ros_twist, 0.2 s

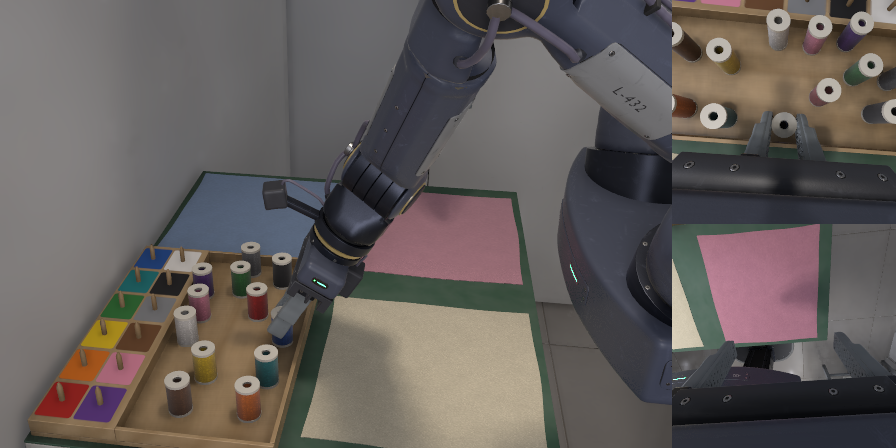R 315 -203 221, 0 0 -100, 0 -100 0, 110. L 515 135 42, 50 0 -86, 0 -100 0, 25. Base. Camera 365 810 570, 11 -86 -50, -99 -13 1

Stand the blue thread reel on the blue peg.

right_twist: {linear: {x: 0.000, y: 0.000, z: 0.000}, angular: {x: 0.00, y: 0.00, z: 0.00}}
right_gripper: {position: 0.110}
left_twist: {linear: {x: 0.000, y: -0.001, z: 0.080}, angular: {x: 0.00, y: 0.00, z: 0.00}}
left_gripper: {position: 0.022}
cmd_vel: {linear: {x: 0.000, y: 0.000}, angular: {z: 0.00}}
